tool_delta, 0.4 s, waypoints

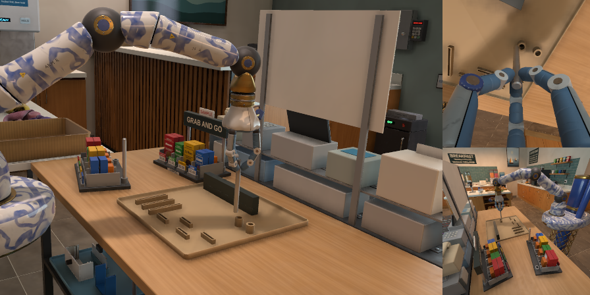R 60 326 1089, 0 100 0, 45 0 -89, 6, tips 0 -11 146, 10 6 146, -9 5 146. Base. Camera 491, 1 25 97, 100 -5 0

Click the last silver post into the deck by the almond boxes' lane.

R470389482500500474511t500522486i472483477m528485477
